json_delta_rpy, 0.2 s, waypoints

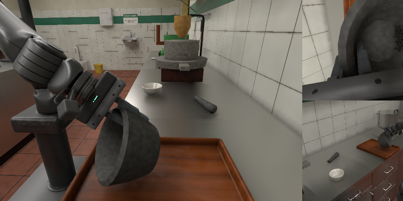R 600 -511 1029, 79 8 -61, -57 -28 -77, 17. Camera 649 -848 1219, -6 92 -37, 100 6 -2

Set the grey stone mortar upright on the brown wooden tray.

{"arm": {"position": {"x": -3.8, "y": -0.6, "z": 5.7}, "rotation": {"roll": -0.4, "pitch": 0.5, "yaw": 0.0}, "grip": 0.01}}
